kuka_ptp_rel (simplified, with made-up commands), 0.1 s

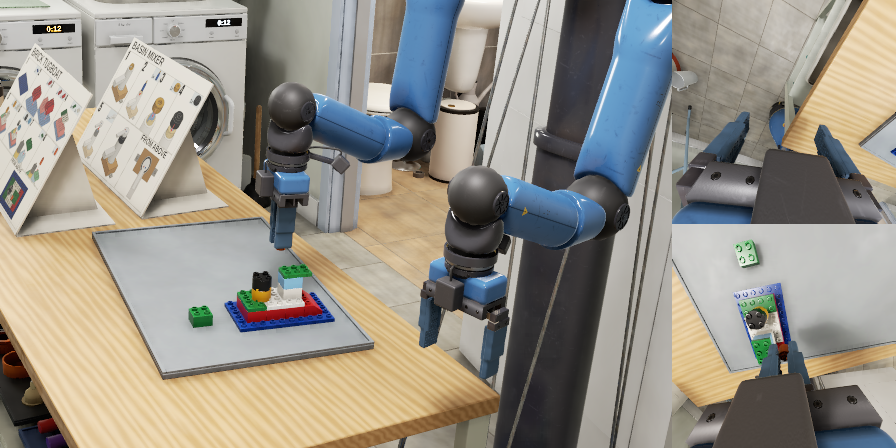R joints -3 1 114 -1 -113 26, 431 -200 129, 3 -1 -100, -40 -92 0, 14. L joints 2 11 101 0 -113 -2, 495 229 130, 0 0 -100, 0 -100 0, 94. Torso joints 769. Base. Camera 1514 973 808, -67 -65 -38, -71 70 7

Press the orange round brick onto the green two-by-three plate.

R: PTP_REL {A1 -1.55, A2 1.10, A3 -1.53, A4 0.19, A5 -0.04, A6 1.63}
R: GRIP(0.0)
L: PTP_REL {A1 -0.01, A2 -0.08, A3 0.17, A4 0.00, A5 -0.05, A6 0.01}
